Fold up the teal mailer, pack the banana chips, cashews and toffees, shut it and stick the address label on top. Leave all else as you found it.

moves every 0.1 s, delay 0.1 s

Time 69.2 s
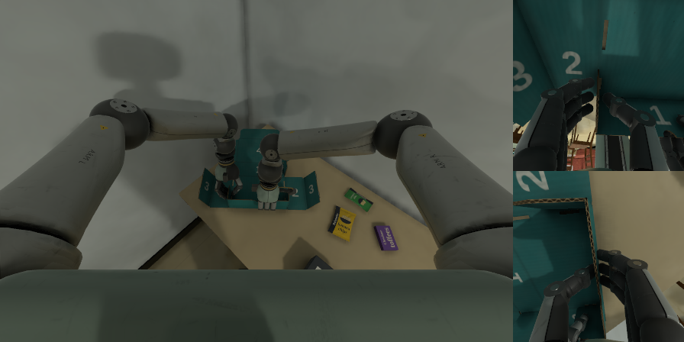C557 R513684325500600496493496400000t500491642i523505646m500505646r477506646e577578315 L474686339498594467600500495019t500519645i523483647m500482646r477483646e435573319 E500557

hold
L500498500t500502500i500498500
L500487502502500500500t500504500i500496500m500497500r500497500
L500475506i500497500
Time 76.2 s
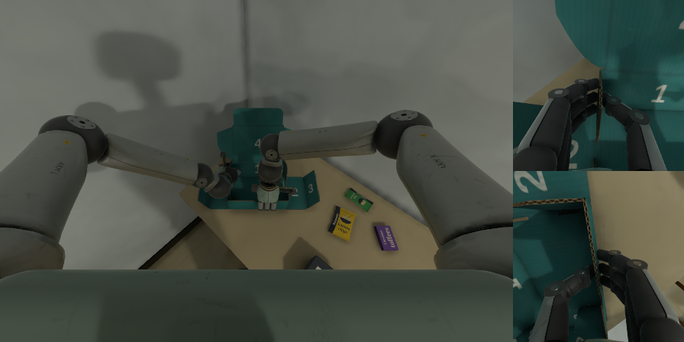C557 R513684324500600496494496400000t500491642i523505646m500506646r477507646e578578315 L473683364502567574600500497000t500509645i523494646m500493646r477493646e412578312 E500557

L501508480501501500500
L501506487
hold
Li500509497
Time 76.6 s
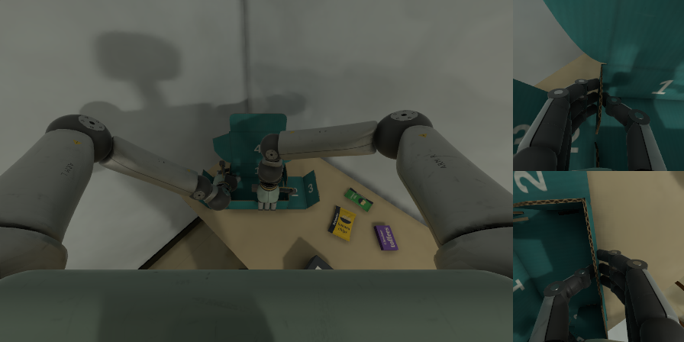C557 R513684325499600496494496400000t500491642i523505646m500506646r477507646e577578316 L473684358502563577600500497000t500509645i523494645m500493646r477493646e415578313 E500557

hold
L501506493499501500500t500479488i500512495m500512494r500509496
L501510490500500500500t500478487i500513495r500510496
L500512487500500501500
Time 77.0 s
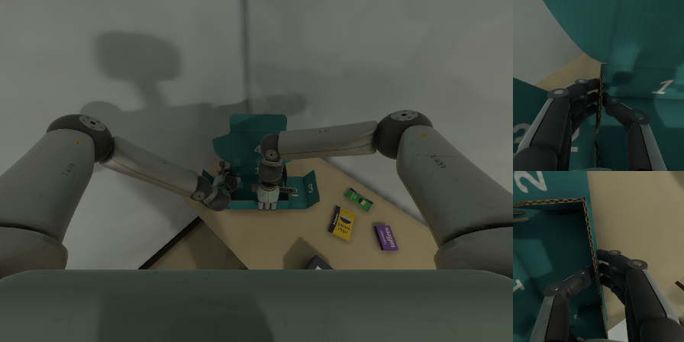C557 R513684325499600496494496400000t500491642i523505646m500506646r477507646e577578316 L473684358502563578600499497000t500509645i523494645m500494646r477493646e415578313 E500557

L500513487500500501500
L499512488500499500500
L499511488500499500500m500513494r500512494
L499511488t500478488m500512495
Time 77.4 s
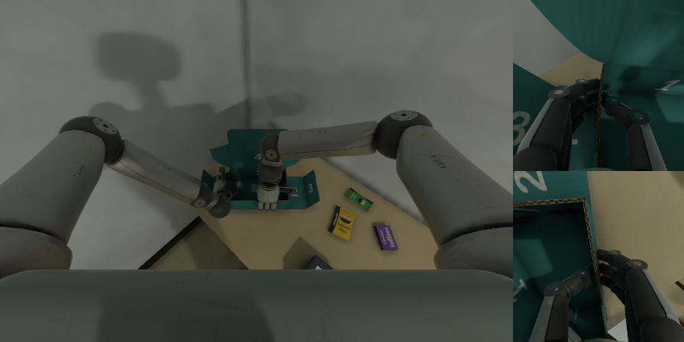C557 R513684325499600496494496400000t500491642i523505646m500506646r477507646e577578316 L473686355501560580600499499000t500508644i523495645m500493646r477492647e419580314 E500557

hold
L500512489500501501500
hold
hold
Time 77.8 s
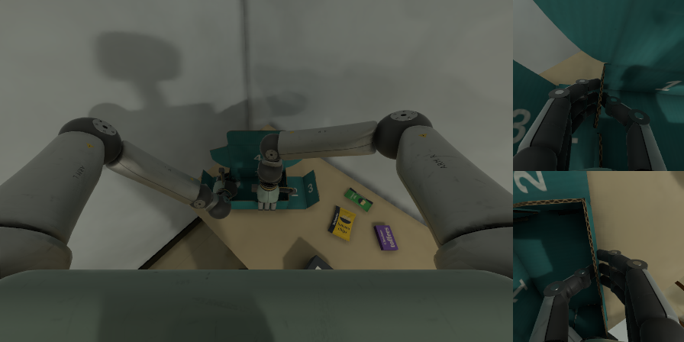C557 R513684325499600496494496400000t500491642i523505646m500506646r477507646e577578316 L473686355501560580600499500000t500508644i523495645m500494646r477492647e418580314 E500557

R502509502t500511495i500492497m500491497r500491497
R502508502t500503499i500498499m500497499r500497499 L500513490
Rt500499500i500501500m500501500r500501500
R501506502
R501502501t500499500
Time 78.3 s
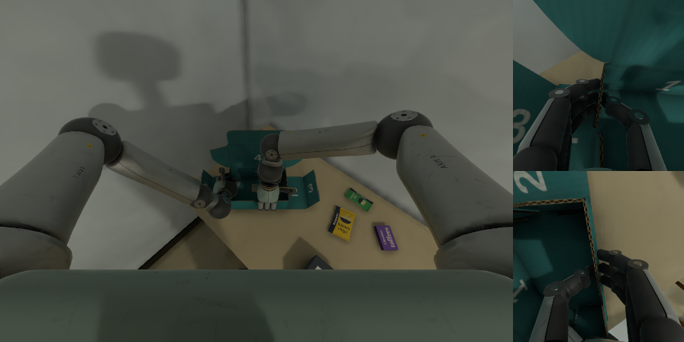C557 R513684325499600496494496400000t500490642i523506646m500507647r477509646e577579315 L473686355501560580600499500000t500508644i523495645m500494646r477492647e418580314 E500557

Rt500499500i500500499m500500499r500500499 L499512490
R501498501t500496500i500503499m500502499r500502499 L499511490
R501494500501500500500t500497500i500502499m500501499r500501499
R501479499502498500500t500494501i500506500m500505500r500505500
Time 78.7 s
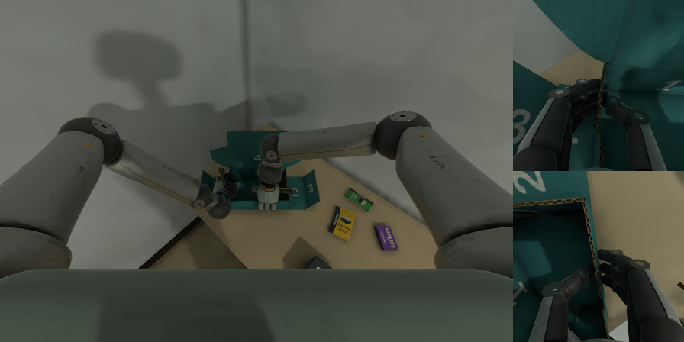C557 R513684324500600496494496400004t500488642i523509645m500510646r477511646e578578315 L473686354501561580600499500000t500508644i523495645m500494646r477492647e418580313 E500557

R503464498503496500500t500490502i500511501m500511500r500510500
R509460499505491501500t500487502i500513501m500513500r500511500
R517465501507485503500t500490502r500508501
R527477506510478506500
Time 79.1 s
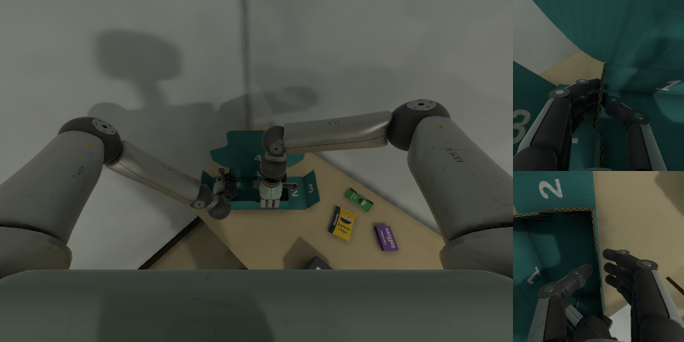C557 R516670324498600503504503400024t500478644i523519646m500520646r477520646e587568315 L473686354501560580600499500000t500508644i523495645m500494646r477492647e418580313 E500557

R534488510511473508500t500498501m500502501
R537492512512471508500t500500501
R537493511513471508500t500499500i500501500m500501500r500501500e562491463 L500512491
R537496510512470506500e554492461
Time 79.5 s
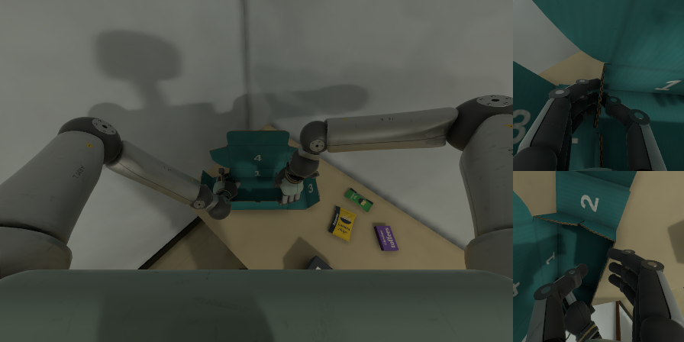C557 R530664329484597516541522411031t500475645i523523646m500524647r477523647e612564302 L472686354500561580600499500000t500508644i523495645m500494646r477492647e418580313 E500557

R537498510511470504500r500501500e546494461
R537502508510470501500i500501500e536496465
R537504507510470499500e529495469
R537505507510470498500
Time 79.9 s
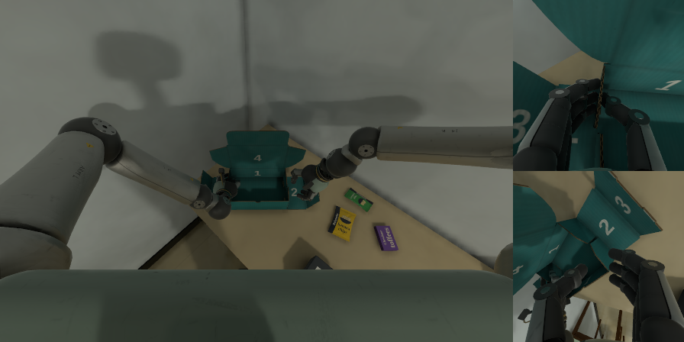C557 R547664333471593521574536443033t500474645i523524646m500524646r477523647e629561287 L472686354500561580600499500000t500508644i523495645m500494646r477492647e417580313 E500557

R537505507511471498500t500501500
R537505506510471497500
R536507506510471497500
R524515505508477498500
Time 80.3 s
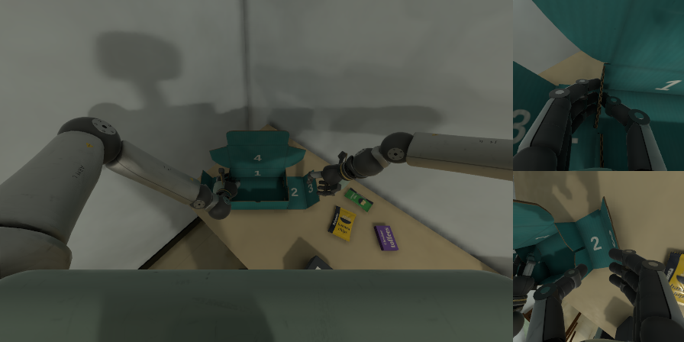C557 R564666336465591521591538485032t500474645i523524646m500524646r477524647e636560276 L472686354500561580600499500000t500508644i523495645m500494646r477492647e417580313 E500557

R511523503506484499500
R502517502503491499500
hold
hold
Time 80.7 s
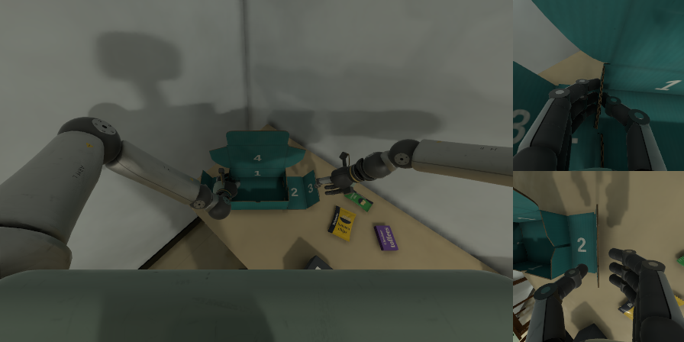C557 R569673338462590520593537507032t500475645i523524646m500524646r477524647e635562277 L472686354500561580600499500000t500508644i523495645m500494646r477492647e417580313 E500557

hold
hold
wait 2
R498500500
hold
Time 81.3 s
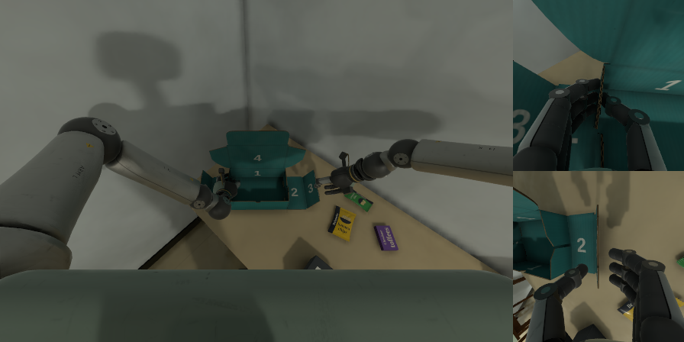C557 R569673338462591520593537507032t500475645i523524646m500524646r477524647e635562277 L472686354500561580600499500000t500508644i523495645m500494646r477492647e417580313 E500557

hold
hold
R494510500t500503500i500497500m500497500r500496500
R489520500t500505500i500495500m500496500
R488524501500500499500m500496500r500496500e487510517
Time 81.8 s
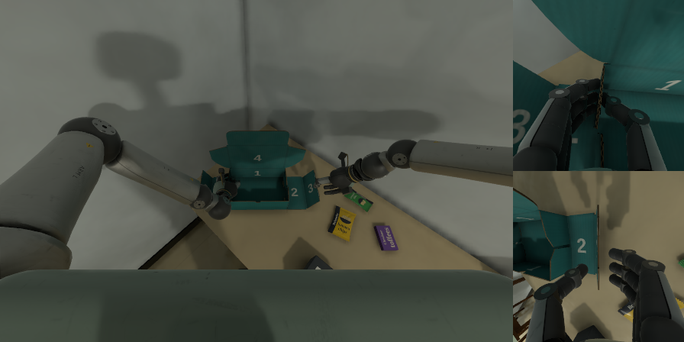C557 R568675338462591520593537507031t500475645i523524646m500524646r477523647e634563279 L472686354500560580600499500000t500508644i523495645m500494646r477492647e417580313 E500557

R489522500t500502500i500499500m500499500
R493514499t500506498i500497499m500497499r500496499
Rt500499500i500501500m500501500r500499500
Rt500503499i500498500m500499500r500498499
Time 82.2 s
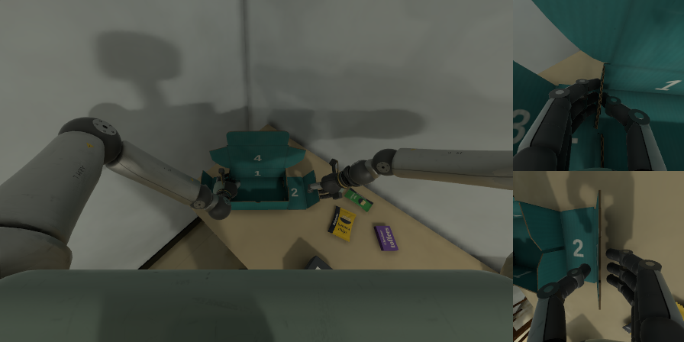C557 R564685338463591519593536507022t500481644i523519646m500520646r477518646e630568284 L472686354500561580600499500000t500508644i523495645m500494646r477492647e418580313 E500557

Rt500499501i500500501m500500501r500499500
Rt500503501i500496501m500497501r500496501
Ri500496500m500496500r500496500
Rt500504500i500494500m500495500r500495500
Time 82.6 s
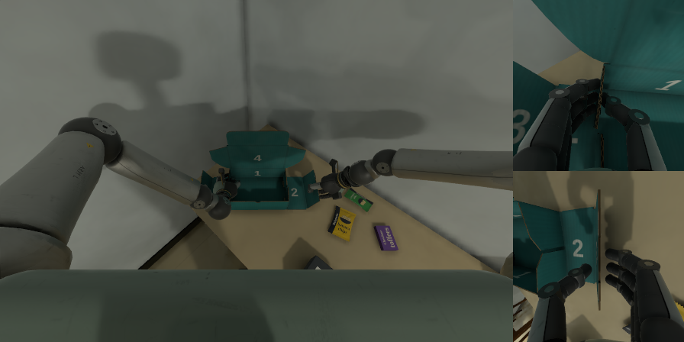C557 R564685338463591520593536507020t500481645i523518647m500519647r477516647e630568284 L472686354500561580600499500000t500508644i523495645m500494646r477492647e418580313 E500557

Rt500505500i500494500m500495500r500494500
Rt500505500i500495500m500495500
Rt500504500i500494500m500495500r500495500
Rt500505500i500494500m500495500r500494500
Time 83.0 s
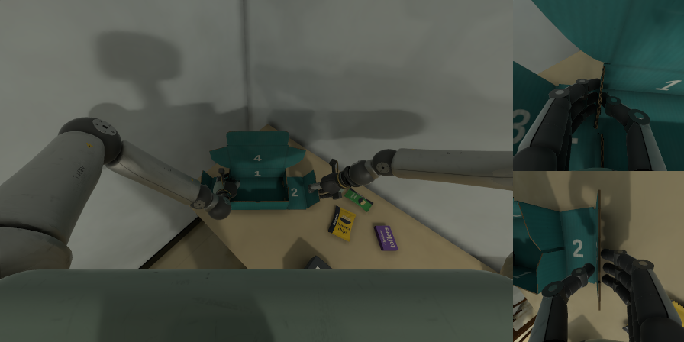C557 R564685338463591520593536507011t500486645i523512647m500514647r477511647e630568284 L472686354500561580600499500000t500508644i523495645m500494646r477492647e418580313 E500557

Rt500505500i500494500m500495500r500495500
Rt500505500i500499500m500495500
Rt500499500i500499499m500495500
Rt500505498i500494498m500498499r500497499
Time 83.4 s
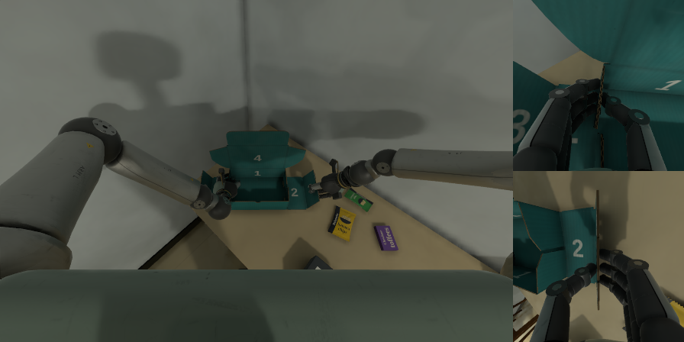C557 R564685338463591520593536507001t500489645i523509648m500508647r477506647e630568284 L472686354500561580600499500000t500508644i523495645m500494646r477492647e418580313 E500557

Rt500511495i500491497m500496498r500494497
Rt500516492i500490496m500495497r500492496
hold
Ri500489496m500494497r500492497
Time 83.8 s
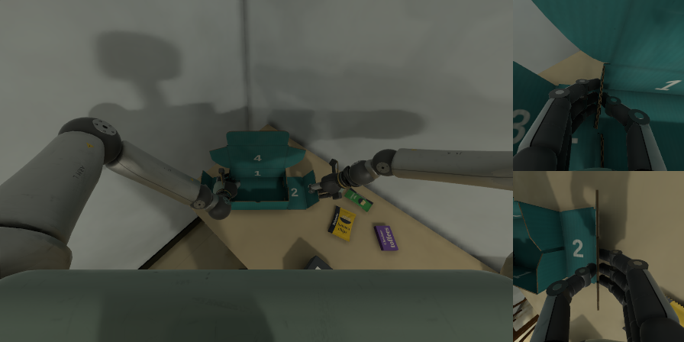C557 R564685338463591520593536507000t500490645i523508647m500506646r477504647e630568284 L472686354500561580600499500000t500508644i523495645m500494646r477492647e418580313 E500557

hold
hold
R490490500500501490500
R481480499500503481500
R475475499500504477500
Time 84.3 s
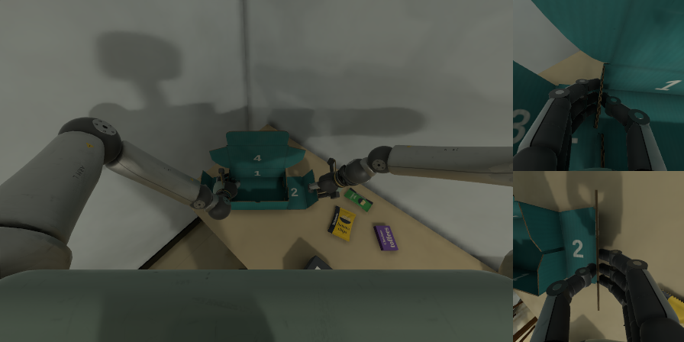C557 R560681338476595520597523505000t500490645i523507647m500506646r477505647e626565289 L472686354500561580600499500000t500508644i523495645m500494646r477492647e417580313 E500557

R475477500500504478500
R474478500500504479500
R473481501501504480500i500492496m500495498r500489495
R471484501501504483500
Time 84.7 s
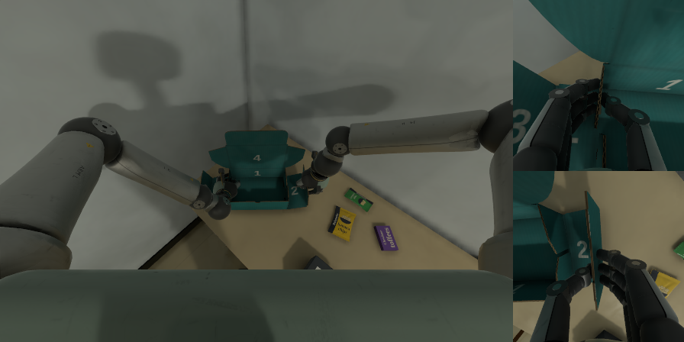C557 R551672338508598520600492499000t500490645i523505647m500506646r477506647e605561308 L472686353501561579600499500000t500508644i523495646m500494646r477492647e417580313 E500557

R469486501501504485500e433493531 L500511492
R468488500501503487500i500495498e429488525
R467492500501503488500e430486519
R468496500501503492500e437488511
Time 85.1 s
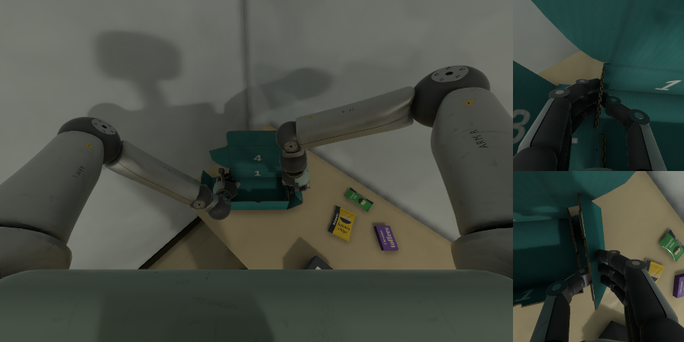C557 R539667338528594520596473495000t500489645i523504646m500506646r477508647e577556318 L473687353500561580600499500000t500508644i523495646m500494646r477492647e418580313 E500557

R468500500501502495500e445491506
R467503500501501497500e451496501
R470505500t500513495i500498499m500496499r500488497e465501500 L500512492
R492505500501500506500t500504498i500499499m500498499r500495498
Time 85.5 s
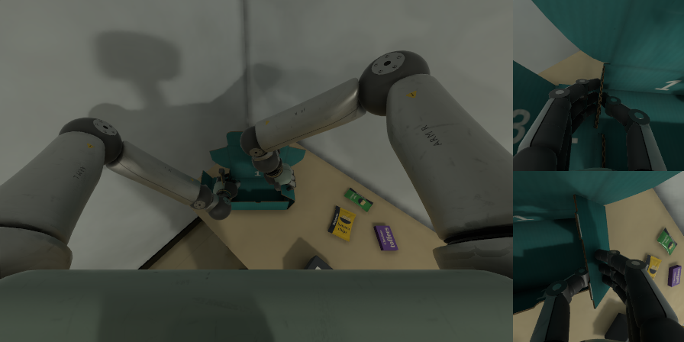C557 R527666338536591519593465494002t500489646i523504647m500508646r477512648e556553320 L473687354500561580600499500000t500508644i523495646m500494646r477492647e418580314 E500557

R517503500501499511500t500500499i500499500m500499500r500498500
R532501500501498515500t500500499i500500499m500499500r500498500
R536499500501498518500t500500499i500501500m500500499r500499500
R537497500500497521500m500500499r500500499 L500511492
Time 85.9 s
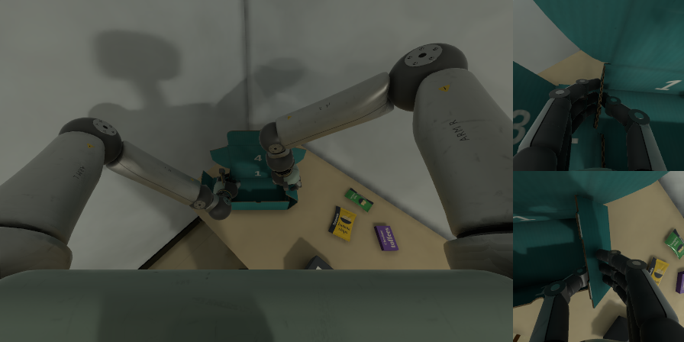C557 R535666338522596520598478496005t500486646i523505647m500508647r477512648e571550320 L473686353501561580600499500000t500508644i523495645m500494646r477492647e418580313 E500557

R536495499500496523500t500498500i500503500m500503500r500502500
R528485499500495524500t500494499i500508500m500507500r500506499
R519476499500495523500t500491500i500512500m500510501r500508499
R509481500501497515500t500490500i500514500m500512501r500509499
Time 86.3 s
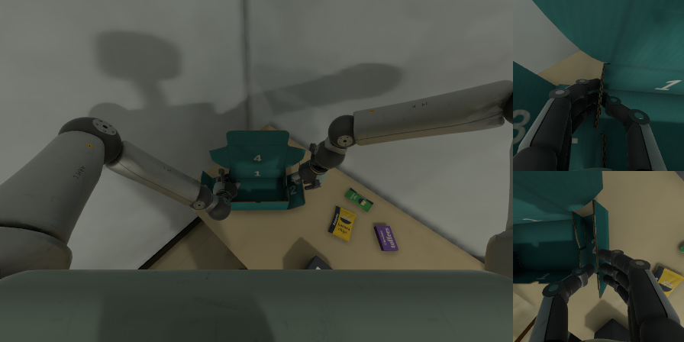C557 R548660338484597520599515503014t500482645i523512646m500514646r477516647e616547300 L472686353500560580600499500000t500508644i523495646m500494646r477492647e417580313 E500557

Rt500489500i500514500m500512501r500510500 L499511493
Rt500493500
R498500500
L499512493
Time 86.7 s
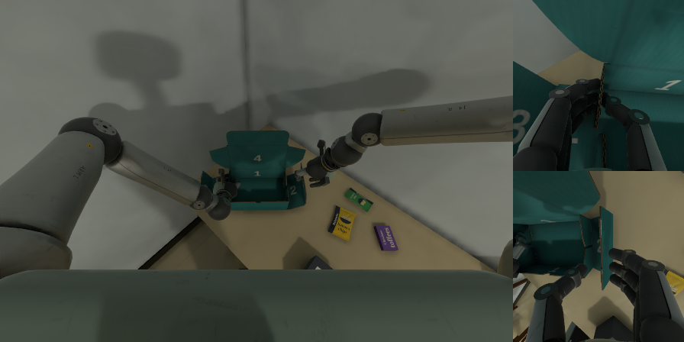C557 R549659338479596521598520504035t500473645i523525646m500525647r477525647e620547296 L473686353501561580600499500000t500508644i523495646m500494646r477492647e418580313 E500557

R502501500500500502500
R514506503500497511500t500496499i500504500m500504499r500504499e529521472
R526512506502495521500i500505500m500505499r500505499e543532451
R530520508504494525500t500496500i500504500m500504500r500504500
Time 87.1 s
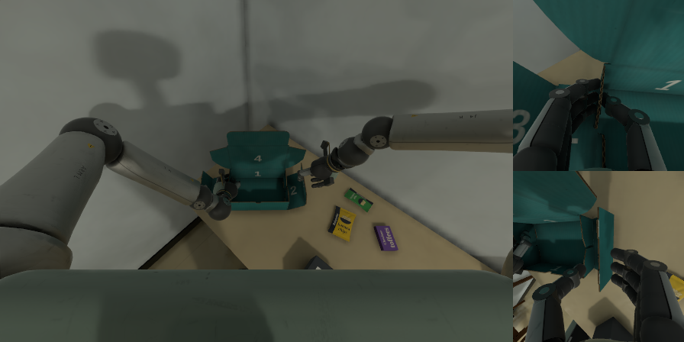C557 R553661339469593520595531507039t500471645i523528647m500527647r477527647e626551291 L473687353501561580600499500000t500508644i523495645m500494646r477492647e419580313 E500557

R522524510505494525500 L500511493
R511529511506496521500
R500530510506498515500
R487520508504502509500
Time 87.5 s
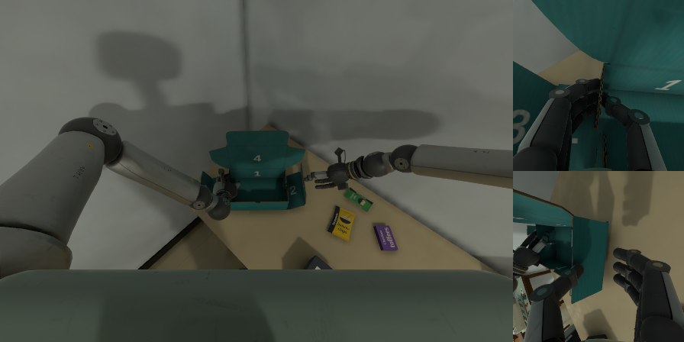C557 R560672343439576523579559517044t500468645i523530647m500530647r477531647e634563278 L472687353500561580600499500000t500508644i523495646m500494646r477492647e417580313 E500557

R476506507503505504500
R469497506502506502500
R466494505502506502500
R467495506502507501500
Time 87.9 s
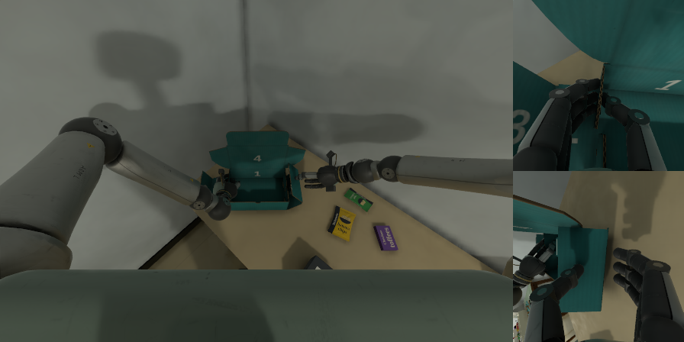C557 R548674347436570531576564514045t500468645i523530647m500530647r477531647e631571282 L472687353500561580600499500000t500508644i523495646m500494646r477492647e418580313 E500557

R469498505502509499500t500499500
R471502506503510496500e487506515
R475505507504511493500
R480508507507512489500
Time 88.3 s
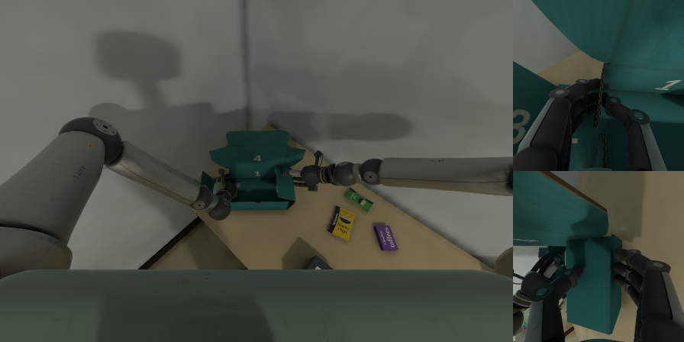C557 R537674350443571541580560507045t500468645i523530647m500530647r477532647e627573286 L472687353500561580600499500000t500508644i523495646m500494646r477492647e418580313 E500557

R485510506510512486500
R489512506511512485500r500496500
R492512506510512485500t500501500
R495512506509512484500r500494499
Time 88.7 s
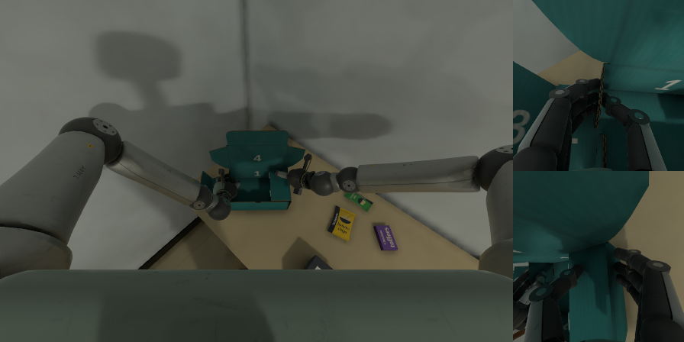C557 R533679353470573561592540497046t500467645i523531647m500530647r477534647e617580294 L472686353500560580600499500000t500508644i523495646m500494646r477492647e418580314 E500557

R497511506509512484500
R499509505509510484500r500493499
R500508503508507484500i500498500m500498500r500498500
R501505502504502488500i500495500m500495500r500501500
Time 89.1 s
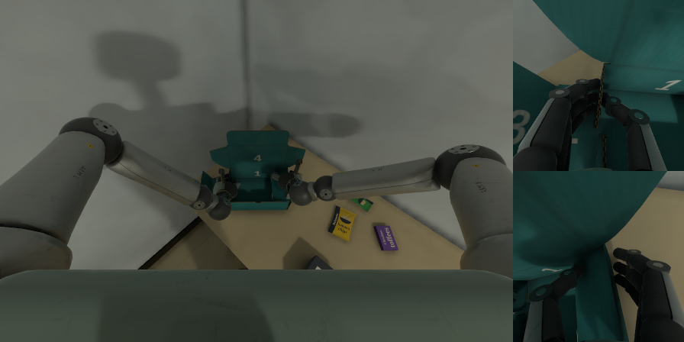C557 R533682355494570572597521488046t500467645i523530647m500530647r477531646e608586299 L473686353500560580600499500000t500508644i523495646m500494646r477492647e418580314 E500557

R502503501501499493500m500495500
R502502501500497495500t500499500i500495500m500495500r500502500
R502502501499496496500t500499500i500495500m500495500
R502502500499497496500t500501500i500495500m500495500
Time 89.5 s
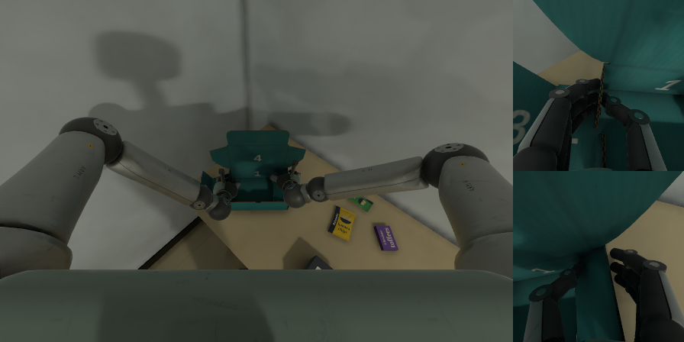C557 R533683356499569573599510491040t500467645i523524647m500524647r477532646e604587301 L473686353500560580600499500000t500508644i523495646m500494646r477492647e418580313 E500557

R502503500499497496500t500501500i500495500m500495500
R501503500499497496500t500501500i500495500m500495500
R501503500499497497500i500495500m500500499
R501504500499498497500i500495500
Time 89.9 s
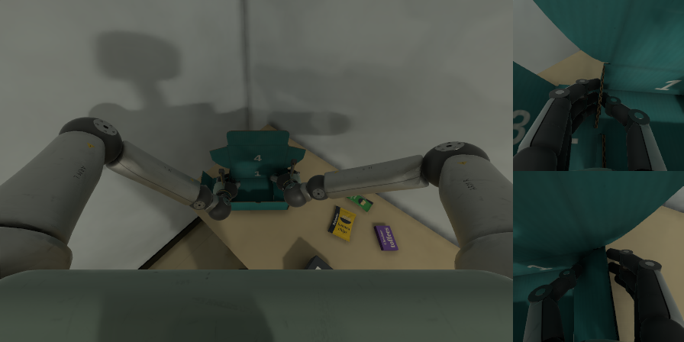C557 R534683356499569572600506495037t500466645i523519647m500521647r477532646e604587302 L473686353500560580600499500000t500508644i523495646m500494646r477492647e418580314 E500557

R501504499499498497500t500509499i500497499m500495499r500496500
R501504499499497497500t500519495i500493497m500490497r500491498
R501504499499497497500t500526491i500489495m500486496r500487497
R501504499499498497500t500523492r500490498
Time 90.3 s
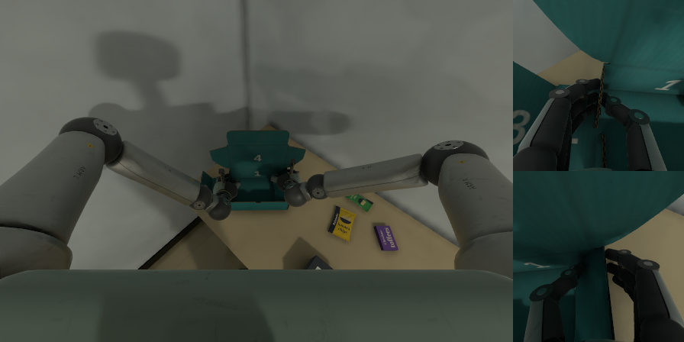C557 R534684356500570572600502498023t500475643i523515645m500516645r477525645e603586302 L473686353500560580600499500000t500508644i523495646m500494646r477492647e418580313 E500557

R501503499499498498500t500519494i500487497m500487497r500491499
R500503498i500487497m500486497
R500505498499499499500i500487496m500486496r500495499
R500506499t500516494i500486495m500485495r500496499
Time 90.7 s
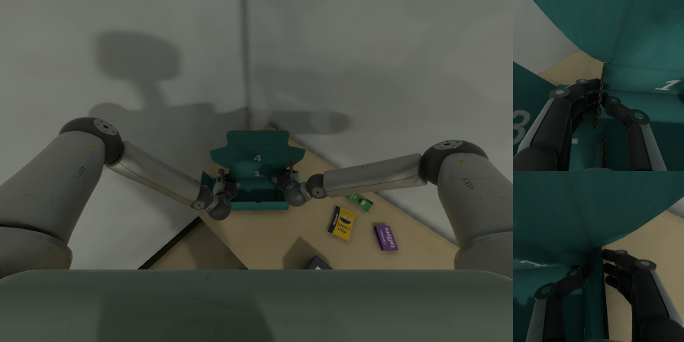C557 R534685356500570571600500499016t500479642i523512645m500513645r477516644e603586303 L472686354500560580600499500000t500508644i523495646m500494646r477492647e418580314 E500557

R499507499t500517494
R499508499i500487496
R499509498
R499510498t500518493i500488496m500487496r500498500
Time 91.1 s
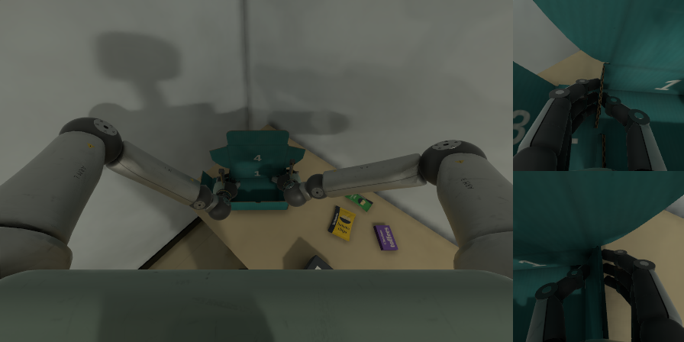C557 R534685357500570572600500499015t500480643i523512645m500512645r477514643e602587303 L472687354500560580600499500000t500508644i523495646m500494646r477492647e418580314 E500557

R499511499
hold
R499510498
hold
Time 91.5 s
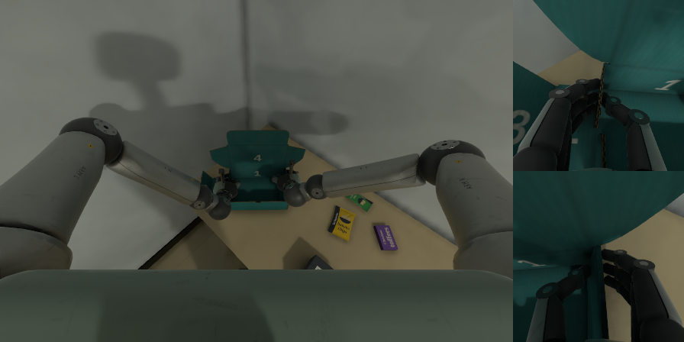C557 R534685357500570572600501499013t500482642i523512645m500512645r477514644e602587303 L473687354500560580600499500000t500508644i523495646m500494646r477492647e418580314 E500557

hold
hold
hold
R500507498
R500504497499499499500
